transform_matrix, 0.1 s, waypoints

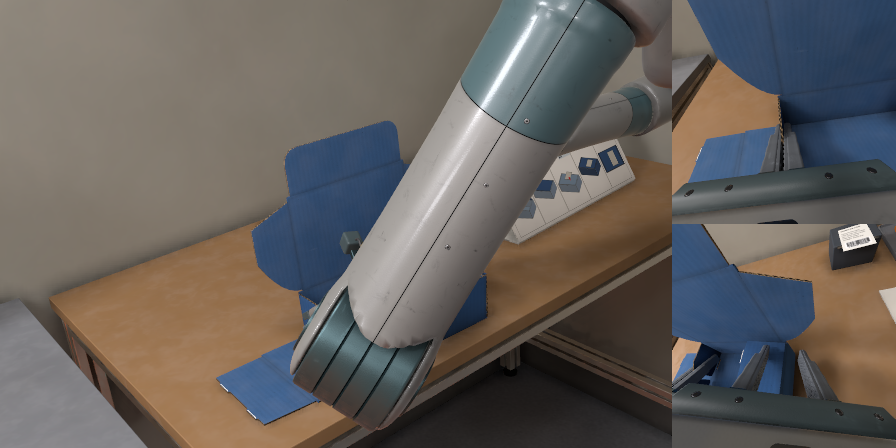R 514 -129 880, 68 9 -73, -29 -88 -38, 54. L 594 104 807, 78 -25 -58, -31 -95 0, 3. Base. Camera -94 857 1402, 59 -71 -38, -79 -60 -10
right matrix: 0.675 -0.295 0.676 0.514 -0.470 -0.879 0.086 -0.129 0.569 -0.375 -0.732 0.880; gripper: 0.054
left matrix: 0.549 -0.314 0.775 0.594 -0.183 -0.950 -0.254 0.104 0.816 -0.002 -0.578 0.807; gripper: 0.003
base: 0.000 0.000 0.000

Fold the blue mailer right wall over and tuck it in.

right matrix: 0.626 -0.296 0.722 0.515 -0.457 -0.889 0.032 -0.122 0.632 -0.350 -0.692 0.875; gripper: 0.059
left matrix: 0.541 -0.308 0.783 0.594 -0.179 -0.951 -0.251 0.103 0.822 -0.004 -0.570 0.804; gripper: 0.000
